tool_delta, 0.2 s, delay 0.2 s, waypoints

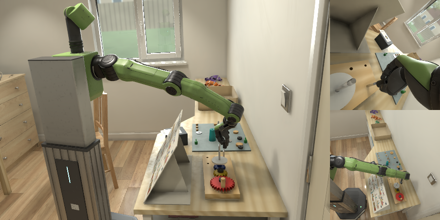R 252 614 1246, 21 97 13, -48 -1 88, 12, tips 15 32 124, 23 58 125, 5 59 126, -10 44 56. Base. Camera 737, -2 32 95, 100 6 0

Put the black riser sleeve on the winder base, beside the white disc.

R507500509499500504488t500513496i499495498m500492497r500499500 B500500500
